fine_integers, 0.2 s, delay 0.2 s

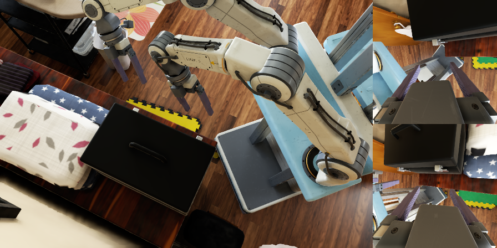R 734 -283 296, -12 55 -82, 61 -61 -50, 80. L 573 -106 299, -25 45 -86, 62 -61 -50, 80. Camera 729 206 1104, -12 -32 -94, -94 34 0
73418,-28299,29641,-23896,-8733,-1116,7964,57346,-10586,29944,-24226,-9559,935,7983

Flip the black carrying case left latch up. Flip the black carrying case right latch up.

73167,-28881,30578,-23872,-8734,-1067,7963,57190,-11039,30865,-24192,-9549,961,7983
